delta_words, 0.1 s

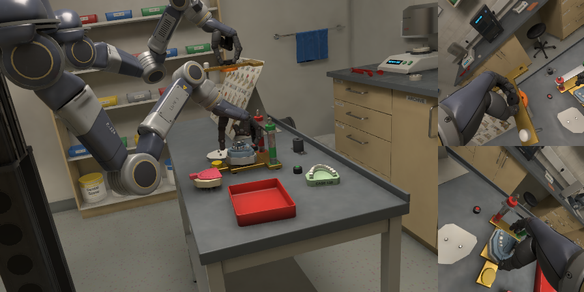R 13 315 973, 0 100 1, 98 0 18, 81, tips 15 1 126, 24 97 126, 6 97 125, -10 40 66, -21 39 59. L 16 100 1176, 0 100 0, -98 0 -19, 24, tips 14 -26 124, 24 -64 125, 6 -64 125, -10 -43 56, -22 -42 51. Base. Camera 393, -4 31 95, 99 13 0

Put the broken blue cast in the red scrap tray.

R down 15 tipaway 0 open 1t500499500i500498500m500499500r500500500l500500500 L up 1 tipaway 0 close 15t501481495i499509498m500509496r500500500l501501501 B500500500
